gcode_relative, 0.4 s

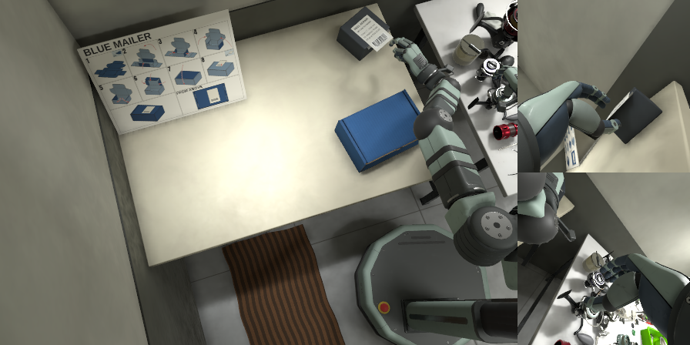R 534 -27 139, 14 0 -99, 99 1 14, 51, tips 13 8 104, 18 71 105, 3 71 106, -11 71 102. L 699 234 86, 60 52 -61, -47 -39 -79, 33, tips 13 -17 104, 20 -62 105, 5 -62 105, -8 -34 55. Base. Camera -41 676 1291, 28 0 -96, -3 -100 -1

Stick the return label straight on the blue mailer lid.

T1 G91 G1 X0.0 Y0.0 Z0.0 A0.0 B0.0 C0.0 S51.6
T2 G91 G1 X2.6 Y0.4 Z0.3 A0.0 B0.0 C0.0 S33.0
